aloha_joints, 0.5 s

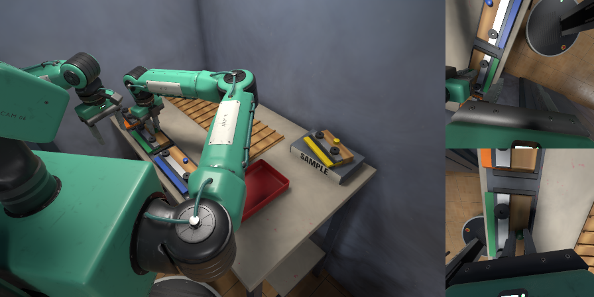R joints 95 2 -96 79 -84 85 11, 580 110 48, 0 0 -100, 91 -42 0, 17. L joints 97 42 -75 129 107 -102 -26, 407 146 169, 0 0 -100, -91 42 0, 70. Torso joints 547. Base. Camera -114 -359 652, 70 21 -68, 21 -97 -9
[1.695, 0.736, -1.308, 2.245, 1.863, -1.783, -0.451, 0.64, 1.662, 0.037, -1.678, 1.378, -1.460, 1.485, 0.198, 0.15, 0.547, 0.000, 0.000, 0.000]

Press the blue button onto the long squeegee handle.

[1.694, 0.737, -1.308, 2.245, 1.862, -1.782, -0.452, 0.64, 1.661, 0.037, -1.678, 1.376, -1.460, 1.486, 0.196, 0.24, 0.548, 0.000, 0.000, 0.000]
